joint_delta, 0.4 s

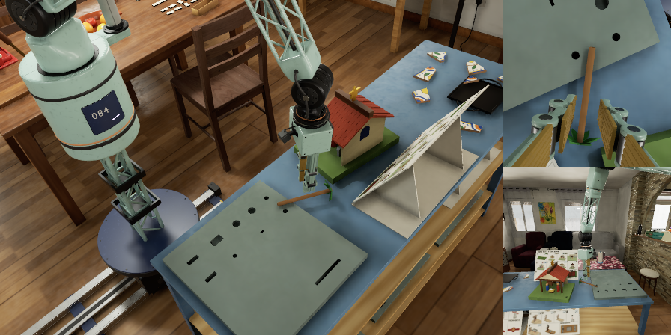R joints -20 60 96 -3 28 -35, 779 269 105, -5 -4 -100, -84 54 2, 34. Torso joints 355. Camera 1349 -370 1064, -55 43 -72, 70 71 -11

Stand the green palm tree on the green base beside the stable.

R498507502488483512500
